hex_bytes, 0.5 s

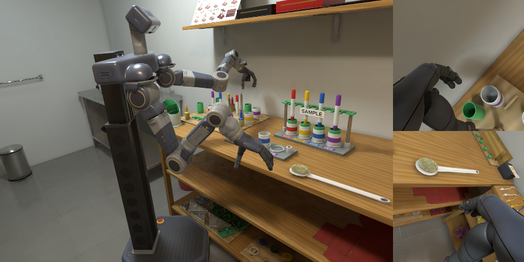R 163 471 830, 0 100 0, 100 0 -9, 96, tips 15 -12 123, 21 106 124, 4 106 125, -13 107 122, -28 104 102. L 319 367 1715, -1 100 0, -91 -1 -41, 71, tips 15 -3 124, 24 -90 126, 6 -90 125, -10 -40 66, -21 -39 60. Base. Camera 602, -3 36 93, 100 9 0

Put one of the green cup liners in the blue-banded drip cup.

8057FF7FE8008008000008008008008008008008008008008008008008008008005796A8B988078146DE405800800800800800800800800800800800800800800800800800800
